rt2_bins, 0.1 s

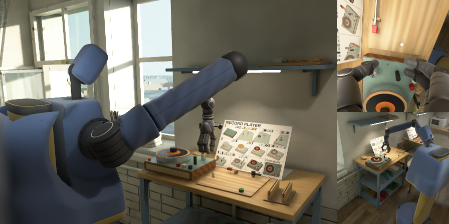R 782 -9 145, 0 0 -100, -94 -34 0, 64, tips 0 -48 175, 15 37 166, -15 38 167. Base. Camera -401 -1168 623, 61 78 -15, 78 -62 -3

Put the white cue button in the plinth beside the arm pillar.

0 125 121 125 128 128 128 181 128 131 125 128 126 129 128 125 129 128 128 128
